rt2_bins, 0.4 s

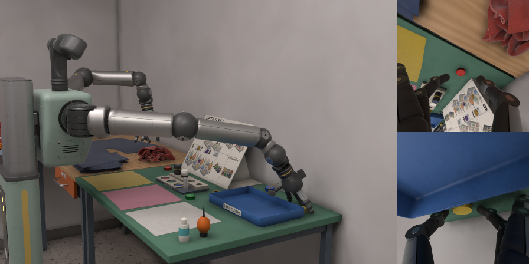R 783 -599 18, 50 -19 -85, 35 94 0, 54, tips 0 -37 145, 23 99 132, 0 35 147, -23 103 129. L 573 277 146, 10 -20 -97, 91 42 1, 51, tips 0 35 145, 23 -102 129, 0 -34 147, -23 -102 129. Base. Camera -375 -1784 566, 50 85 -17, 86 -51 0

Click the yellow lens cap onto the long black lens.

0 128 128 128 128 128 128 183 128 132 128 128 128 128 128 124 128 128 128 128 128 128 128 128 128 128 149 128 128 128 128 128 128 128 128 128 128 128 128 128 128 128
